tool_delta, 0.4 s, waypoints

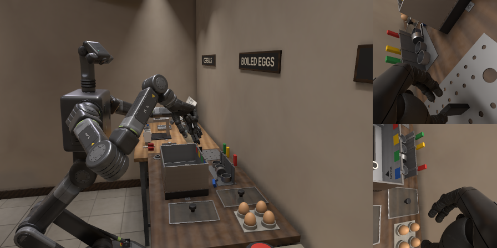R 4 276 968, 35 91 -25, 57 1 82, 37, tips 15 21 124, 24 73 126, 7 73 125, -10 40 66, -21 39 60. L 54 527 1613, 37 93 7, -19 0 98, 25, tips 15 -27 124, 24 -67 126, 6 -67 126, -10 -40 66, -22 -39 60. Base. Camera 1368, -1 24 97, 100 2 0

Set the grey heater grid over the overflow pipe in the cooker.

R500500500500500500499t500500500i500499500m500500500r500500501l500500500 L499499544500500501501t500500500i500500500m500500500r500499499l500500500 B500500500
